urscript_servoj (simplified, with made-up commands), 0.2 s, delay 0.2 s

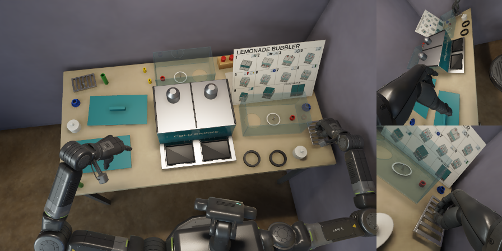R joints 85 90 -70 86 95 -46 -7, 532 -576 52, 9 0 -100, 100 2 9, 3, tips 15 38 123, 21 57 125, 4 57 125, -13 52 121, -27 54 109. L joints 149 71 -94 99 123 -92 -17, 441 317 302, -4 6 -100, -57 82 7, 65, tips 15 8 124, 15 -101 125, 7 -43 74, -10 -40 66, -22 -39 59. Torso joints 111. Base. Camera 133 101 1343, 36 -5 -93, -12 -99 1
right: servoj([1.4762, 1.5735, -1.2226, 1.4990, 1.6618, -0.8060, -0.1273])
right: rq_move(246)
right: set_thumb([0.015, 0.038, 0.123])
right: set_index([0.021, 0.057, 0.125])
right: set_middle([0.004, 0.057, 0.125])
right: set_ring([-0.013, 0.052, 0.121])
right: set_little([-0.027, 0.054, 0.109])
left: servoj([2.5985, 1.2391, -1.6319, 1.7342, 2.1455, -1.6020, -0.2952])
left: rq_move(81)
left: set_thumb([0.015, 0.008, 0.124])
left: set_index([0.015, -0.101, 0.125])
left: set_middle([0.007, -0.043, 0.074])
left: set_ring([-0.010, -0.040, 0.066])
left: set_little([-0.022, -0.039, 0.059])
set_torso([0.111])
set_base([0.000, 0.000, 0.0000])

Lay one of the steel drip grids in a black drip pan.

right: servoj([1.5252, 1.5739, -1.1530, 1.5022, 1.6514, -0.9272, -0.1218])
right: rq_move(255)
right: set_thumb([0.016, 0.049, 0.120])
right: set_index([0.020, 0.051, 0.123])
right: set_middle([0.005, 0.052, 0.123])
left: set_index([0.015, -0.101, 0.126])
left: set_middle([0.007, -0.044, 0.073])
left: set_little([-0.021, -0.039, 0.059])
set_base([0.000, 0.000, -0.0002])
